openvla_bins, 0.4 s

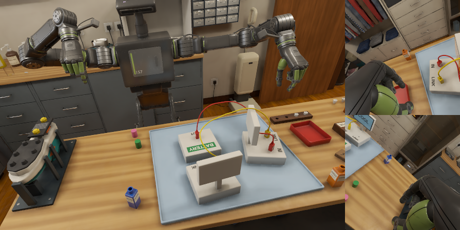R -334 -142 799, 9 82 57, 27 53 -80, 17, tips 15 24 124, 15 69 125, 7 44 74, -10 40 66, -21 39 59. L 417 -110 778, -4 86 52, -38 -49 78, 17, tips 15 -24 125, 15 -69 125, 6 -43 74, -10 -40 66, -21 -39 59. Base. Camera 612, -9 -82 -57

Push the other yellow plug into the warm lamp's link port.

128 128 128 128 128 128 45 128 128 128 128 128 128 128 128 128 128 128 128 128 128 128 126 121 127 130 128 127 44 128 128 128 128 128 128 128 128 128 128 128 128 128 128 128 128 128 128
